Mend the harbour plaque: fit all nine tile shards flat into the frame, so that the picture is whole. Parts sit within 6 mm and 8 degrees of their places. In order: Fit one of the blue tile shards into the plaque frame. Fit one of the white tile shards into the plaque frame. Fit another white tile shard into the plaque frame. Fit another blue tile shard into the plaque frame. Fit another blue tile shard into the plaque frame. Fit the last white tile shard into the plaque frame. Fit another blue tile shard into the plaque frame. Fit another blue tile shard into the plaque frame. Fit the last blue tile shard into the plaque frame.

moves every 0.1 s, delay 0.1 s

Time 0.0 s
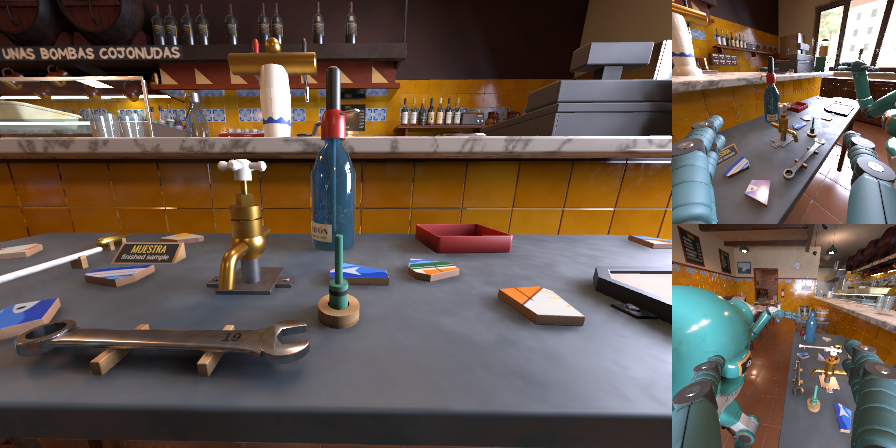C513 R546464281401507489488492599126t500425646i512574647m488574647e607528257 L413481275578507562562503422126t500575645i512426647m488426647e392534195

hold
R500496500e511492492 L500496500e502502508
R500488499501500500500e525476480 L500488500501500500500e505502520
R500481498e529464475 L500481500e507497526
R500480499e523463477 L500480500e507492524
R500486501e515471481 L500486500e507492519
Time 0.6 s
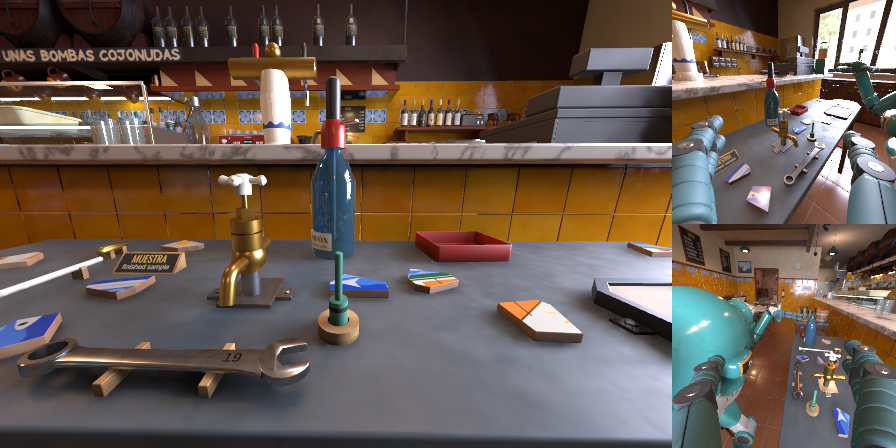C513 R546464280401508489488491599126t500425646i512574647m488574647e615524250 L413480274578506562562504422126t500575645i512426647m488426647e393539202

R500496502499500500500e511483486 L500495501499500500500e505497514
R500501502e506494493 Le502501507
L500501500499500500500
L500499500
hold
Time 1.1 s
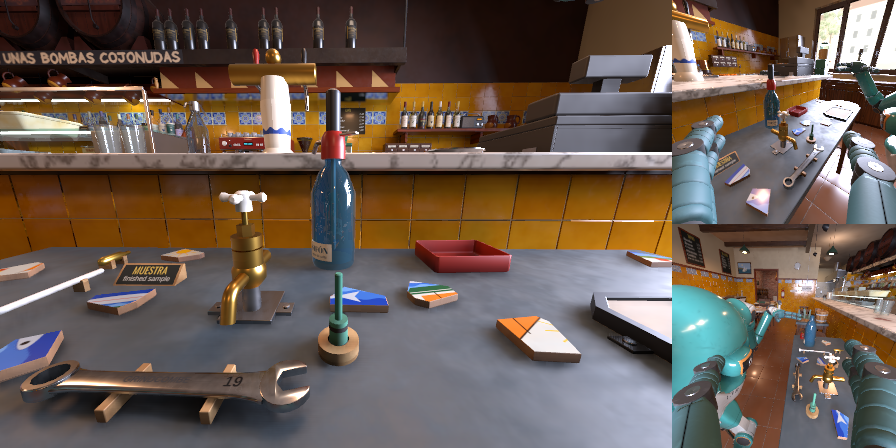C513 R546466280401507489488492599126t500425646i512574647m488574647e620520243 L413482273578507562562503422126t500575645i512426647m488426647e395541207

R501500500500500499500 Lt500497500i500504500m500504500
R506504503502501494500 L501503503494499497500t500488500i500512500m500512500
R512508506503502488500 L502507508487498493500t500488500i500512500m500512500
R516510509505503482500 L502510511482496490500t500489500i500511500m500511500
R517512510506503478500 L502511513478495489500t500493500i500511500m500511500
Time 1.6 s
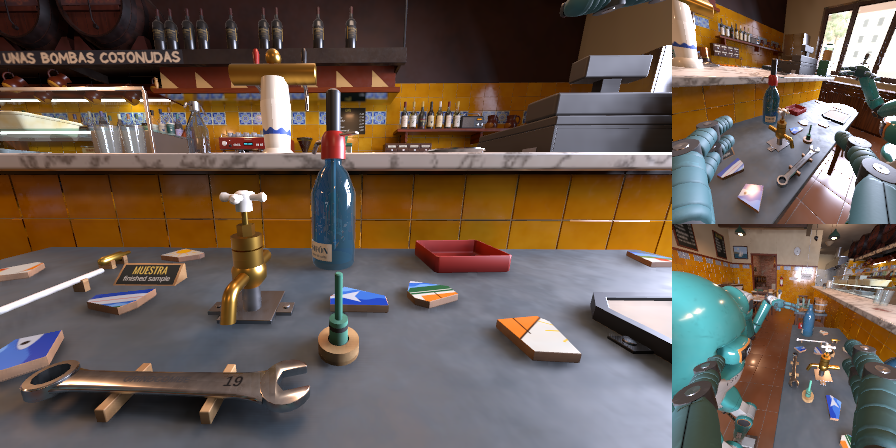C513 R549468282402520491489490599126t500425646i512574647m488574647e623516244 L413484276577510563564489424109t500564646i512438647m488438647e394540206

R518513511507503474500 L502512514475493488500t500494500i500511500m500511500
R519514512507504471500 L502513515473492488500t500495500i500504500m500504500
R520514512507505470500 L502514515472490488500t500494500i500504500m500504500
R519515511508504471500 L502514516472489489500t500501500
R519514511508504471500 L503513516472488489500t500495501i500509500m500509500
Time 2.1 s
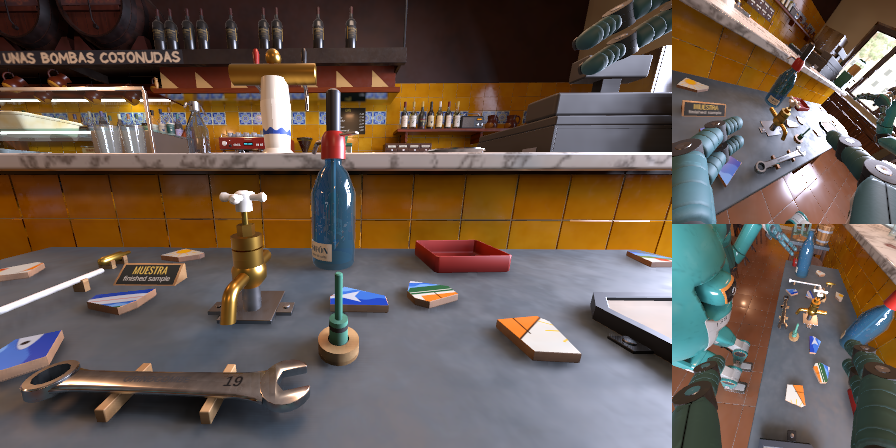C513 R560477288424565502489484598126t500425646i512574647m488574647e632495245 L414492284571525565565443451091t500555646i512447647m488447647e388534199

R518515512508504470500e511451491 L503512515472487490500t500497500i500501500m500501500
R519516512508504470500e509449488 L502512515472485491500t500495500i500503500m500503500
R520517512508504471500 L502512515473484492500t500498499i500497500m500497500
R524521515508505472500 L503512515474482492500
R530525518509505473500 L503512515475481493500
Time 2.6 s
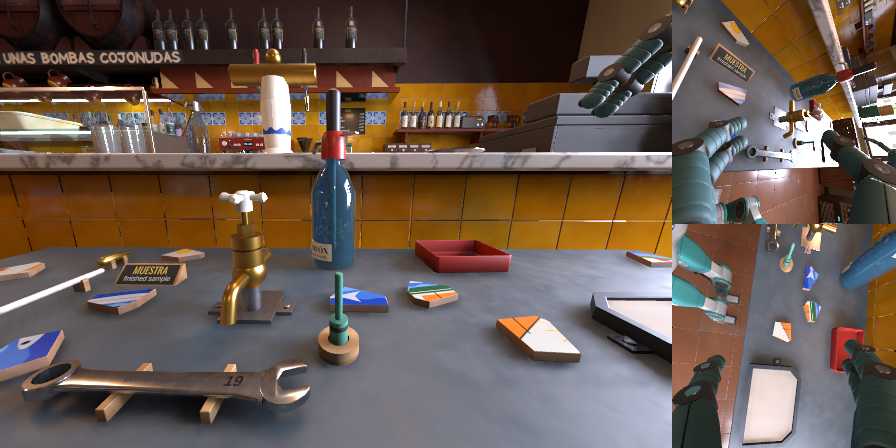C513 R572487295470594517484477596126t500425646i512574647m488574647e637472241 L416499292560548564560420504083t500551646i512451647m488451647e376521198

R533528520509503478500 L503512516476480493500
R534530520509502484500 L503512516477478494500
R533529519508502488500 L503511515478476495500
R531526518508502488500 L503511515479475495500
R524520514508502488500 L503513516481474494500
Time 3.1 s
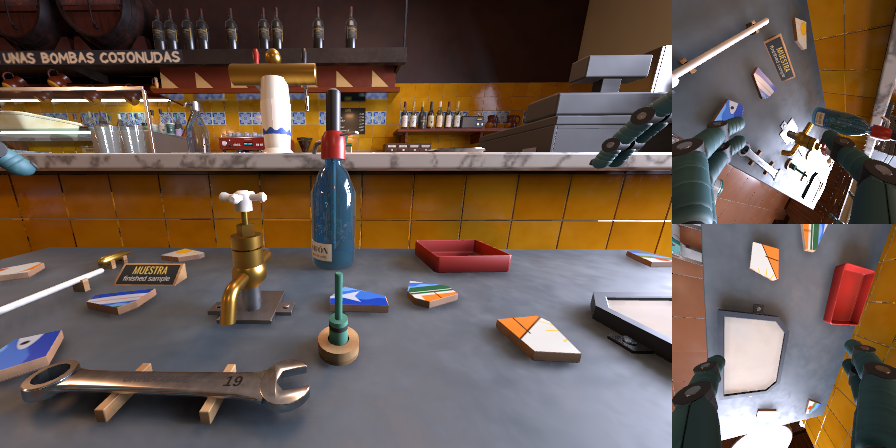C513 R591502305503595532480469593126t500425646i512574647m488574647e638470236 L417506300542570558538429559085t500551646i512450647m488450647e364503206

R517515510507502489500 L503514516484473493500
R509508505504502493500 L503513516486472492500e492472525
L503514516488471492500e494471526
L503514516490470492500
L503515515491469491500
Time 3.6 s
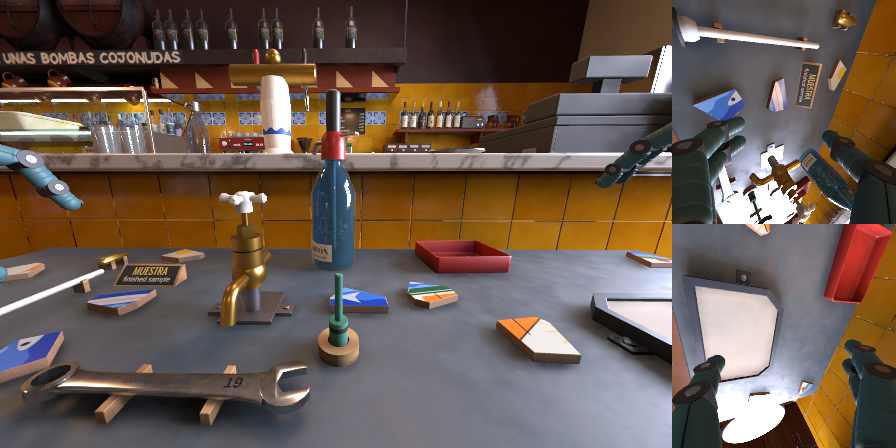C513 R597508309516590539478464591126t500425646i512574647m488574647e638472234 L418515309523582553492447585085t500551646i512450647m488450647e359487221

R500499501 L503515515492469491500
L504516515493469491500
R500500500 L504515515494469491500
L503516515493470491500
L503516514490471490500
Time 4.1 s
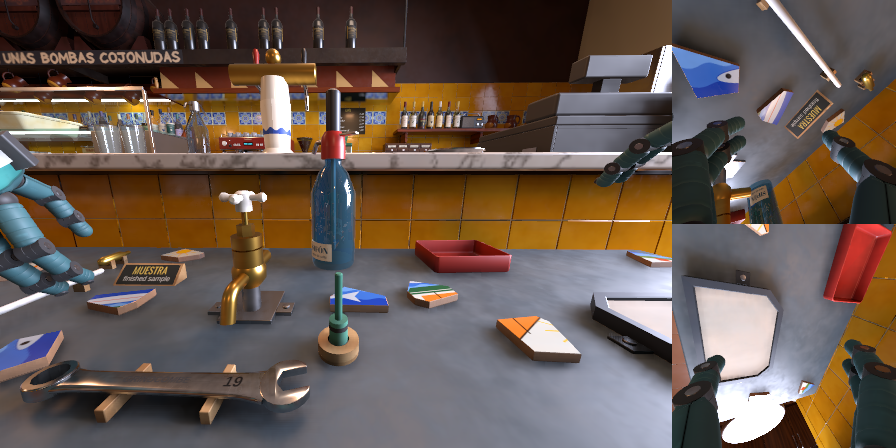C513 R597507309516590539478464591126t500425646i512574647m488574647e638472234 L420523317506586550438464570085t500551646i512450647m488450647e359476237

L504516512487473490500
L503515511483475491500
L502514509480477493500
L502512506480481495500
L501510504481486498500
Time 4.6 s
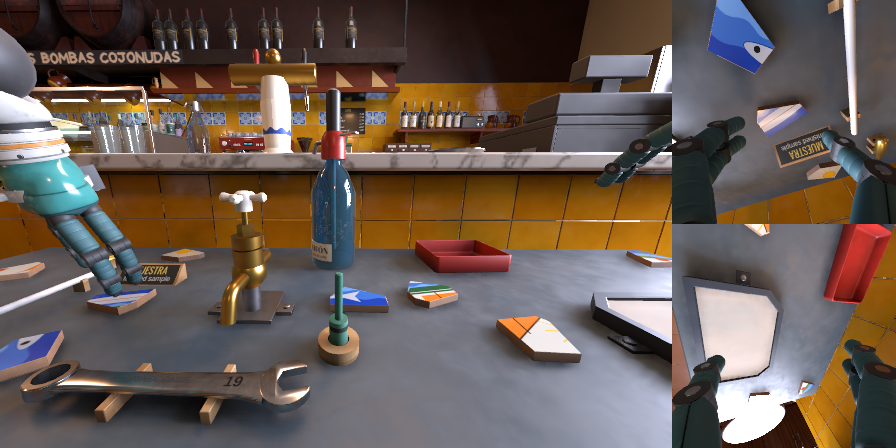C513 R597507309516590539478464591126t500425646i512574647m488574647e638472234 L420531323501597524408492539085t500551646i512450647m488450647e367487256

L500507503484489500500
L501505502487492501500e512500520
L500503501492495500500e506496511
L500501500497498500500
hold
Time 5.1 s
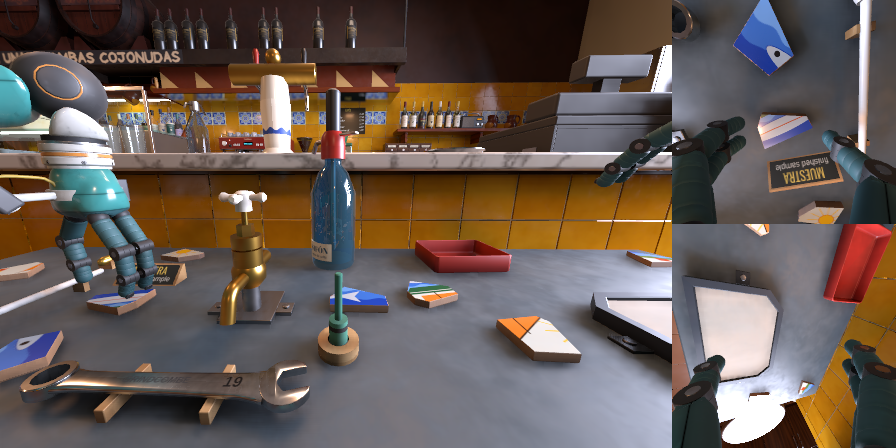C513 R597507309516590539478464591126t500425646i512574647m488574647e638472234 L420534323500600500403500525085t500551646i512450647m488450647e374490267

hold
hold
L500502501500497500500
L500503503500493500500e500498501
L500504503500492500500e500494502
L500504504500492500500e500494502
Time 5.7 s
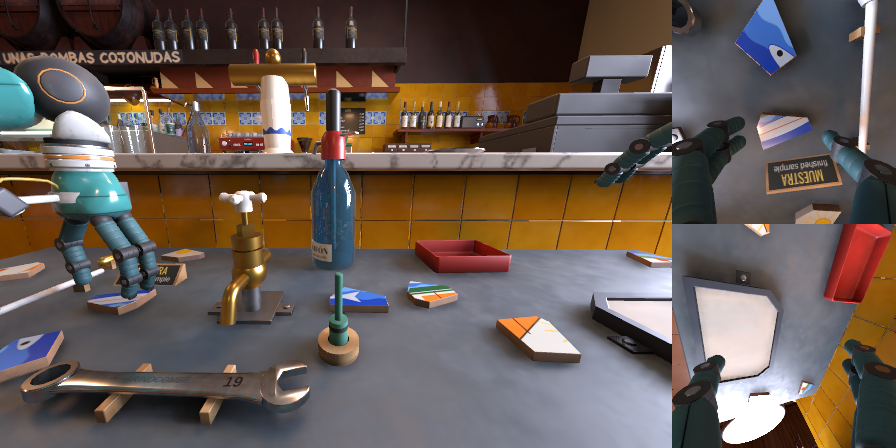C513 R597508309516590539478464591126t500425646i512574647m488574647e639472234 L421535324500600500402500520085t500551646i512450647m488450647e374490267

L500505503500491500500e501498502
L500504503500491500500
L500505502
L500505501500498500500
L500506500
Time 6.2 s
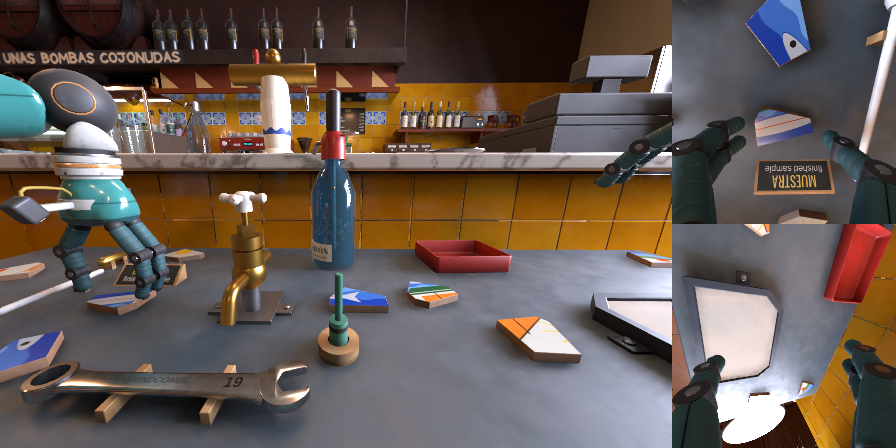C513 R597508309516590539478464591126t500425646i512574647m488574647e638472234 L421537325500600500400500506085t500551646i512450647m488450647e374489268

L501506500
L501506500
L500506500
L500505500
L500505500
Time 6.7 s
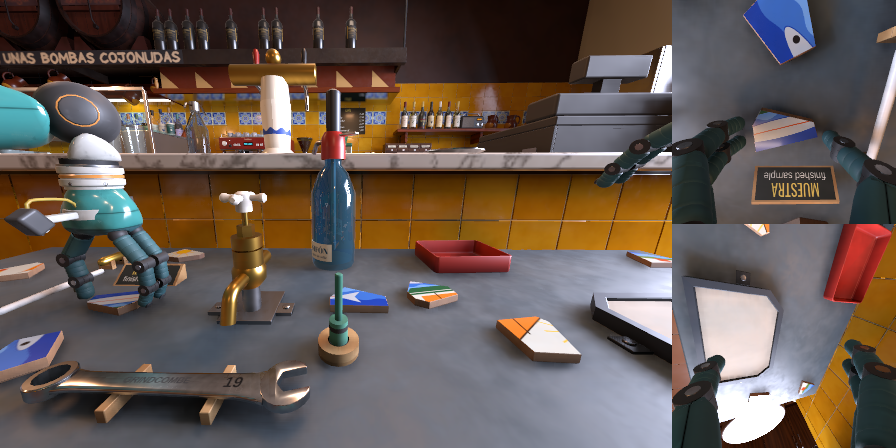C513 R597508309516590539478464591126t500425646i512574647m488574647e638472234 L421540325500600500400500505085t500551646i512450647m488450647e375491268

L500505500
L500500500
hold
hold
hold
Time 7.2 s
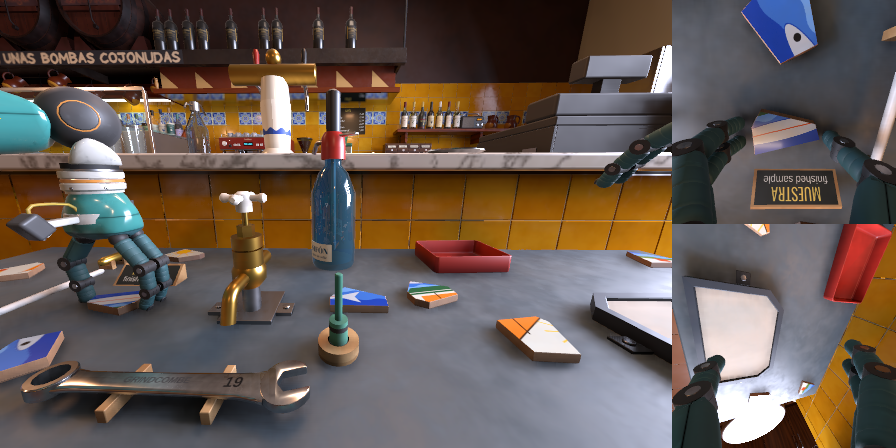C513 R597508309516590539478464591126t500425646i512574647m488574647e638472234 L421541325500600500400500505085t500551646i512449647m488449647e375491268

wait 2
Lt500499500
Lt500495500i500504500m500504500
hold
Li500504500m500504500
Li500505500m500504500
Lm500504500
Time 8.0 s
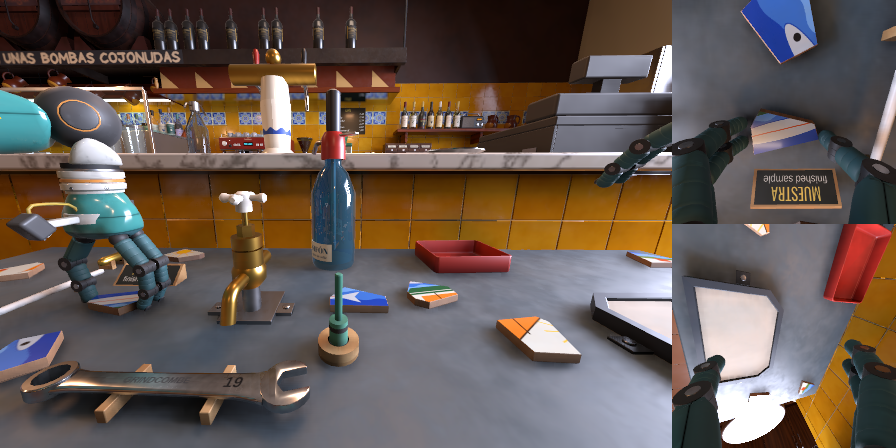C513 R597508309516590539478464591126t500425646i512574647m488574647e638472234 L421541325500600500400500505077t500547646i512453647m488453647e375491268

Lt500503500i500505500m500505500
Li500505500m500505500
Lt500503500i500505500m500505500
Li500505500m500505500
L499500499i500505500m500505500
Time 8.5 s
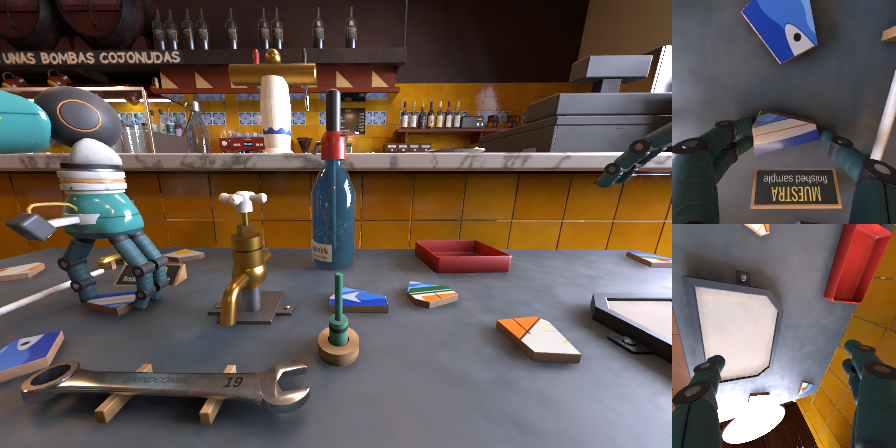C513 R597508309516590539478464591126t500425646i512574647m488574647e638472234 L421541325500600500400500505074t500550646i512459647m488459647e375491268

Li500505500m500505500
L500500500i500505500m500505500
Li500505500m500505500
Lt500497500i500501500m500501500
Lt500492500i500502499m500502499
Lt500487500i500505499m500505499
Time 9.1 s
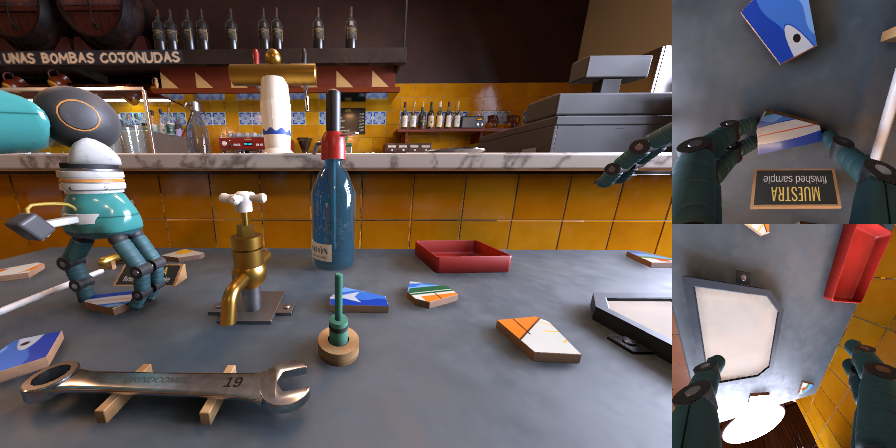C513 R597508309516590539478464591126t500425646i512574647m488574647e638472234 L421541325500600500400500505070t500551646i512463647m488464647e374491268

Lt500487500i500507499m500508499
Li500509499m500509499
Li500510499m500510499
hold
Li500509499
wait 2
L500493500
L500483500
L500475499503504500500
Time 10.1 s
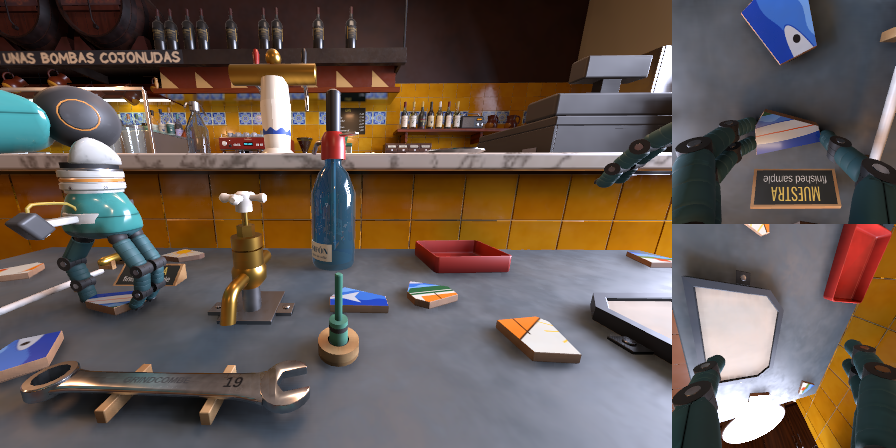C513 R597508309516590539478464591126t500425646i512574647m488574647e638472234 L421540325500600500400500505068t500548646i512463647m488464647e375491268

L501472498508509501500
L504468495512514502500
L509463491515519504500
L517461485513523505500
L525463477508525505500
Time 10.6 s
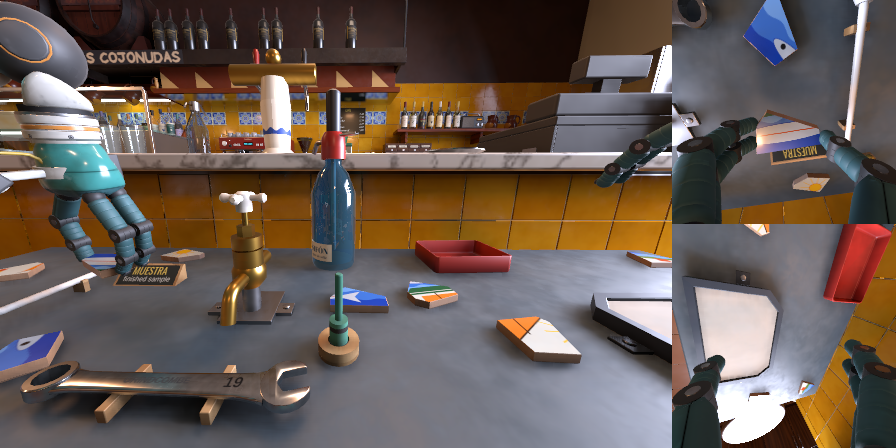C513 R597508309516590539478464591126t500425646i512574647m488574647e639472234 L423524323498599517403494524066t500547646i512464647m488464647e370482264

L533470472501527504500
L537479469493527503500e513484521
L540487468486527503500e517479528
L542493467483528502500e522479531
L545498468485528502500e527486534
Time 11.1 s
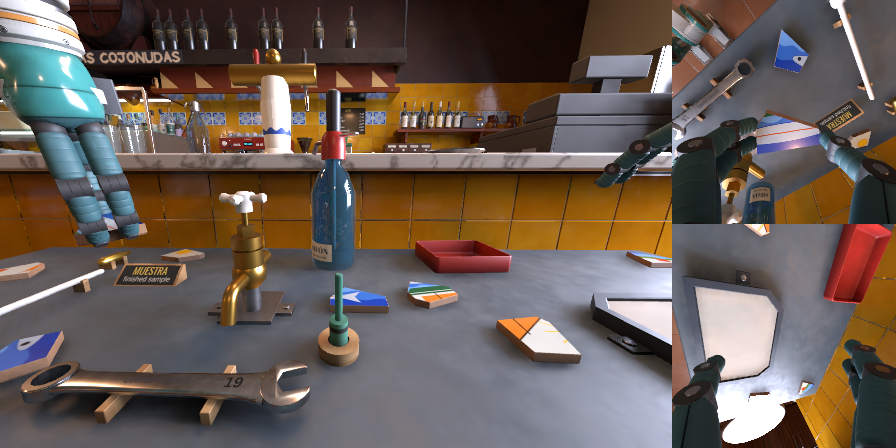C513 R597508309516590539478464591126t500425646i512574647m488574647e639472234 L440510308500599515427490567066t500547646i512464647m488464647e374473271

L547499470491528502500e531489535
L550500475496528501500e537492536
L552499482498527500500e543492536
L554499490502527499500e546492533
L554500498507527497500e546498528
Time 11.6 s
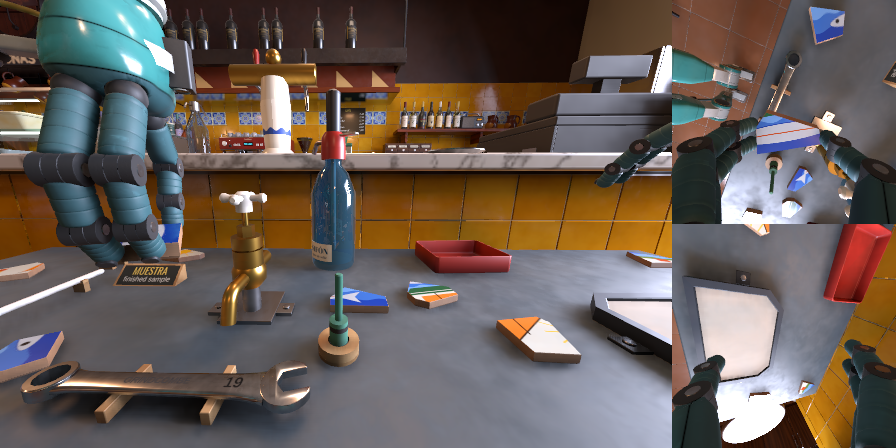C513 R597508309516590539478464591126t500425646i512574647m488574647e639472234 L466510293500600500471500596066t500547646i512464647m488464647e393467290

L553500505512527494500e540504522
L549500510516526491500e532505514
L546499515519525491500
L544499519520525491500
L544501523516525495500
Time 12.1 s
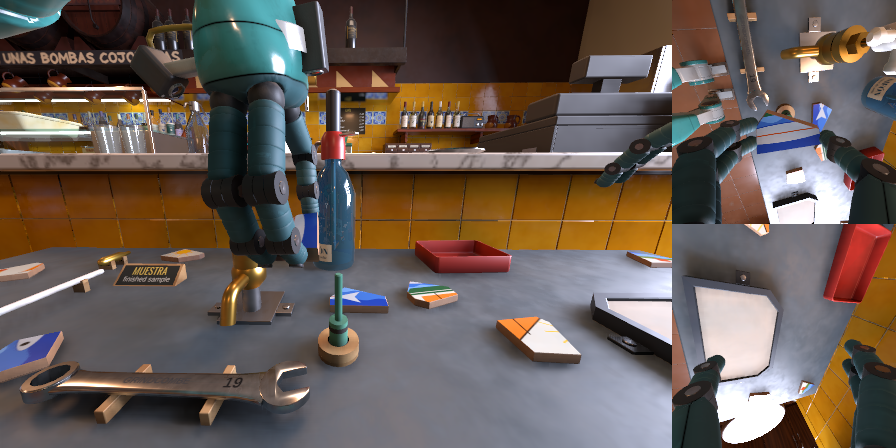C513 R597508309516590540478464591126t500425646i512574647m488574647e638472234 L493510297515597521519477596066t500547646i512464647m488464647e414467301

L545500527512525500500
L547501530507525505500
L548503530503526509500
L545506528501525510500
L540508525500523510500
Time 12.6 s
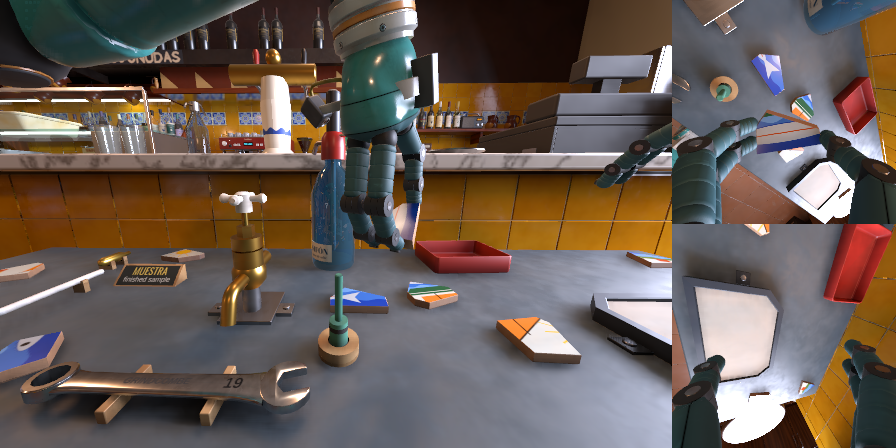C513 R597508309516590539478464591126t500425646i512574647m488574647e638472234 L519510311525593527560463571066t500547646i512464647m488464647e432468305

L529512520498518510500
L517515512497514509500
L507513506497509506500
hold
hold
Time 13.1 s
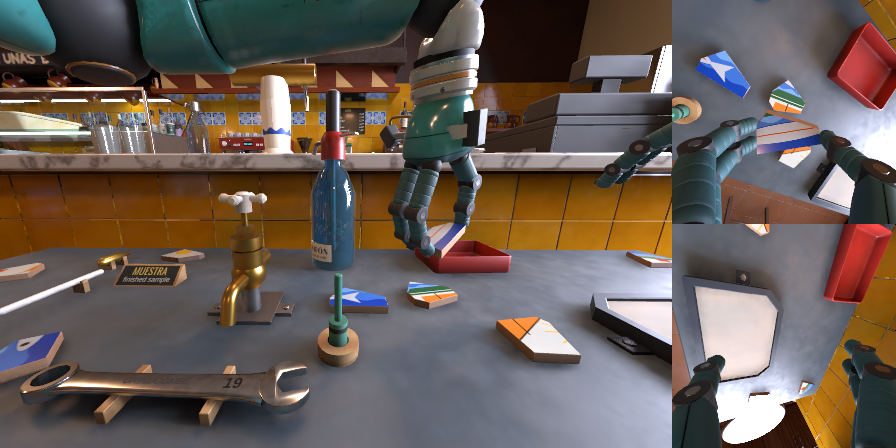C513 R597508309516590539478464591126t500425646i512574647m488574647e638472234 L532517319517597517584477549066t500547646i512464647m488464647e449468305

hold
hold
L500500500 B501499496
B502495485
B503490470
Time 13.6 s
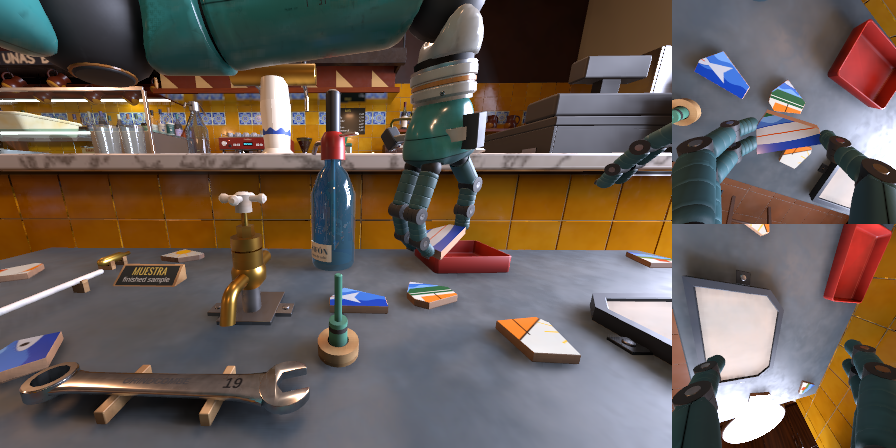C513 R597508309516590539478464591126t500425646i512574647m488574647e639472234 L532517319517597516584477549066t500547646i512464647m488464647e449468305

B505486456
B506482444
B507479435
B507477429
B507476427
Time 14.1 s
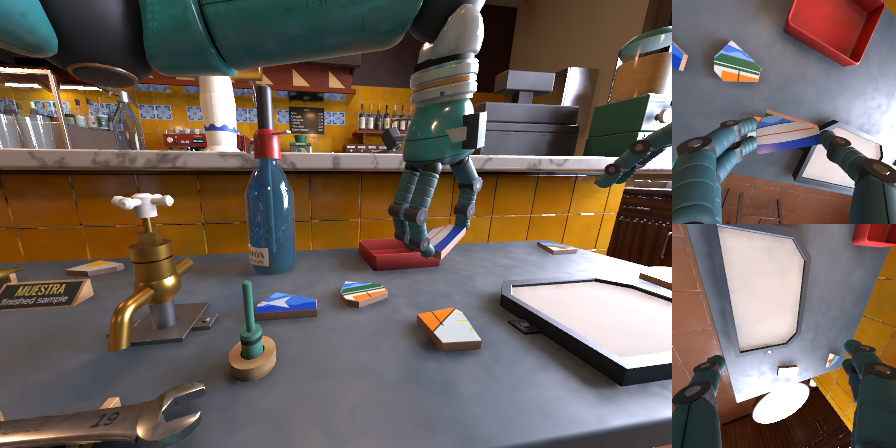C513 R597508309516590539478464591126t500425646i512574647m488574647e639472234 L532517319517597516584477549066t500547646i512464647m488464647e449468305

B507476428
B507478433
B506481440
B505485450
B504489463
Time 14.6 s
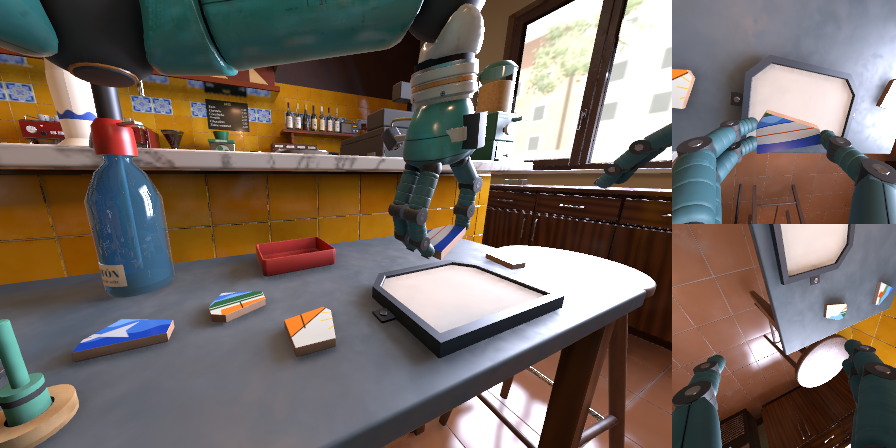C513 R597508309516590540478464591126t500425646i512574647m488574647e638472234 L532517319516597516584478549066t500547646i512464647m488464647e449468305

B502493478
hold
hold
hold
hold
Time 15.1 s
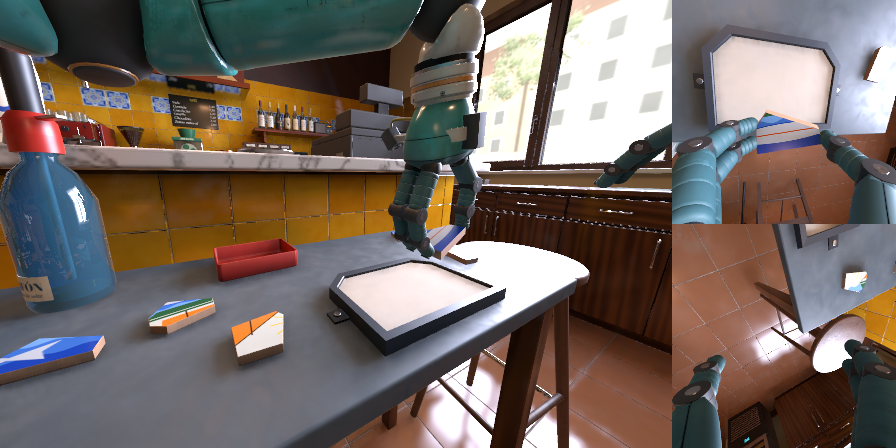C513 R597508309516590540478464591126t500425646i512574647m488574647e638472234 L532517319517597516584477549066t500547646i512464647m488464647e449468305

hold
hold
hold
L500510498499506503500
L500521497498513506500
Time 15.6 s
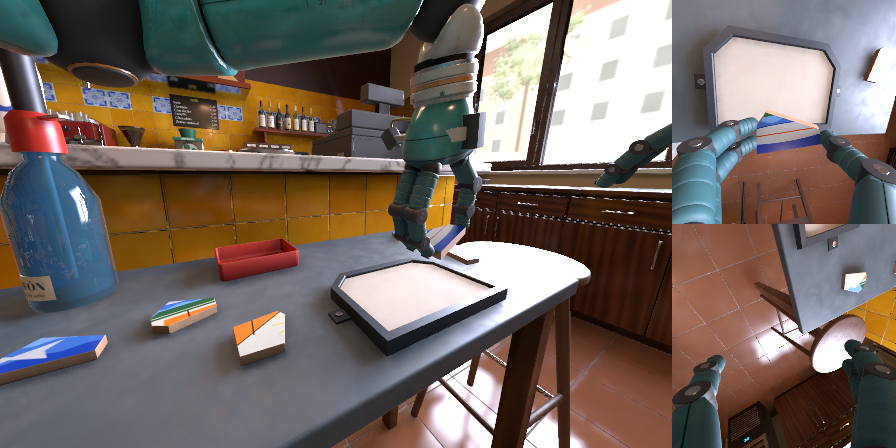C513 R597508309516590539478464591126t500425646i512574647m488574647e638472234 L532517319517597516584477549066t500547646i512464647m488464647e449468305

L500527497496516508500
L500526497494516510500
L500523498492514510500
L501518499492511509500
L501510500495507506500
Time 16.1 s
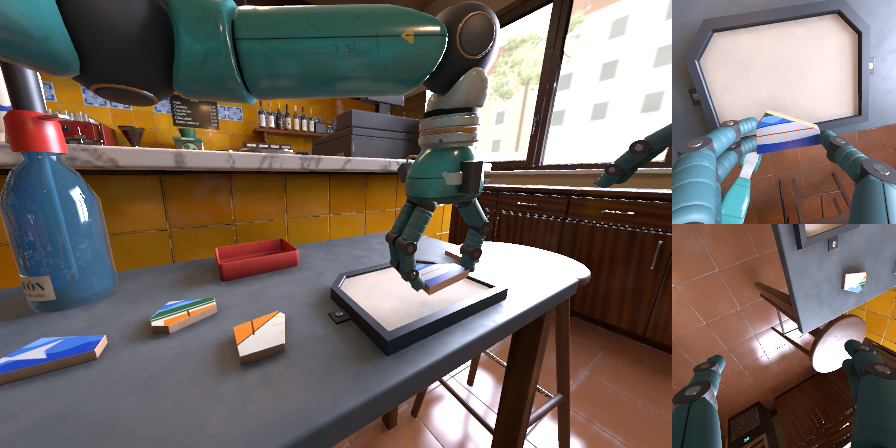C513 R597508309516590539478464591126t500425646i512574647m488574647e638472234 L532529317505600504596494526066t500547646i512464647m488464647e456473304

L500503500
hold
hold
L498488510
L496477520
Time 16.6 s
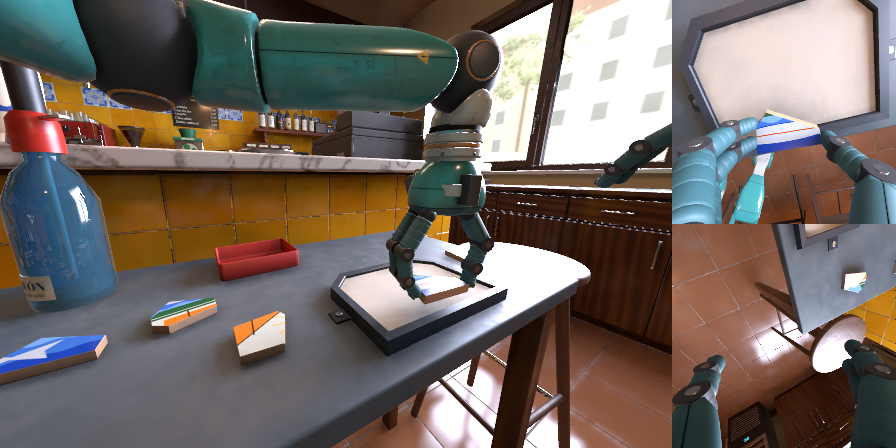C513 R597508309516590539478464591126t500425646i512574647m488574647e639472234 L532532317500600500598500520066t500547646i512464647m488464647e459474303

L494475528
L493481529
L496489520
L499496507
hold
